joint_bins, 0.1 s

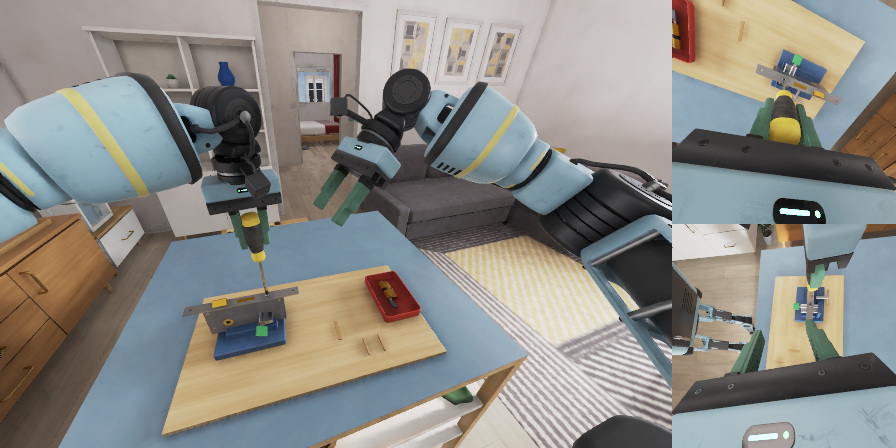R joints 126 38 -74 81 129 -88 130, 523 -121 337, -14 64 -75, 98 21 0, 58. L joints 136 4 -93 60 -72 99 62, 569 13 274, 1 0 -100, -10 99 0, 29. Torso joints 417. Base. Camera 195 -28 508, 82 -26 -51, -30 -95 0

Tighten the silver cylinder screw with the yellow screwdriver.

128 128 128 128 128 128 128 134 126 128 131 127 125 130 86 0 128 128 128 128
